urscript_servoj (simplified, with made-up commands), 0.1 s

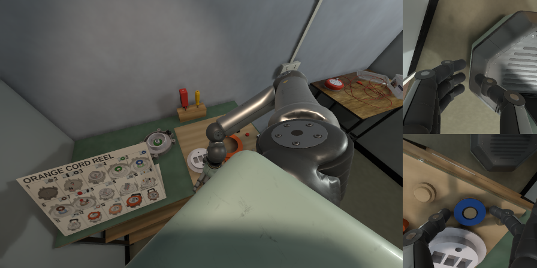R joints 61 71 -106 131 -58 -33 46, 266 -294 826, 0 3 -100, -8 100 3, 61, tips 0 -40 145, 23 101 131, 0 39 146, -23 103 129. L joints 19 25 -127 49 -1 -18 -146, 121 283 435, 1 -1 -100, 1 -100 1, 13, tips 0 17 145, 23 -15 147, 0 -15 147, -23 -15 147. Torso joints 818. Base. Head -46 52. Camera 105 -55 1538, 43 -44 -79, -72 -70 0
right: servoj([1.0684, 1.2405, -1.8555, 2.2864, -1.0123, -0.5822, 0.8016])
right: rq_move(131)
right: set_thumb([0.000, -0.040, 0.145])
right: set_index([0.023, 0.101, 0.131])
right: set_middle([0.000, 0.039, 0.146])
right: set_ring([-0.023, 0.103, 0.129])
left: servoj([0.3329, 0.4298, -2.2235, 0.8550, -0.0108, -0.3156, -2.5450])
left: rq_move(228)
left: set_thumb([0.000, 0.017, 0.145])
left: set_index([0.023, -0.015, 0.147])
left: set_middle([0.000, -0.015, 0.147])
left: set_ring([-0.023, -0.015, 0.147])
set_torso([0.818])
set_base([0.000, 0.000, 0.0000])
set_head([-0.7983, 0.9022])

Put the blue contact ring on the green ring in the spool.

right: servoj([1.0680, 1.2355, -1.8548, 2.2836, -1.0133, -0.5824, 0.8044])
right: rq_move(159)
right: set_thumb([0.000, -0.032, 0.145])
right: set_index([0.023, 0.103, 0.128])
right: set_middle([0.000, 0.030, 0.147])
left: rq_move(227)
set_base([0.000, 0.000, -0.0002])
